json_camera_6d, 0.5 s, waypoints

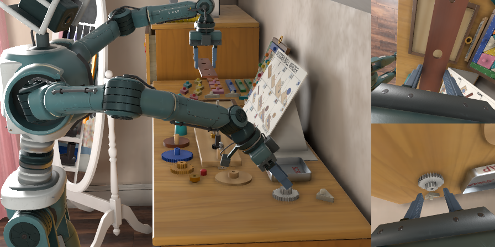R 249 141 1562, 66 72 23, -5 -27 96, 50. L 70 -210 2211, 0 96 28, 100 -2 5, 51. Base. Camera 1660, -1 -96 -28
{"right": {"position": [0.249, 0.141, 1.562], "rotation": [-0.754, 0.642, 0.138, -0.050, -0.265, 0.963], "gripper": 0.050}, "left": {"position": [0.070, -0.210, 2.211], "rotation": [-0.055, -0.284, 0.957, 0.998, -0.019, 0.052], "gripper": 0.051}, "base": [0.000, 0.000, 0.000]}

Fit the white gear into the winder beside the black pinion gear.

{"right": {"position": [0.254, 0.157, 1.569], "rotation": [-0.752, 0.644, 0.138, -0.051, -0.266, 0.963], "gripper": 0.050}, "left": {"position": [0.070, -0.210, 2.211], "rotation": [-0.055, -0.283, 0.957, 0.998, -0.019, 0.052], "gripper": 0.041}, "base": [0.000, 0.000, 0.000]}
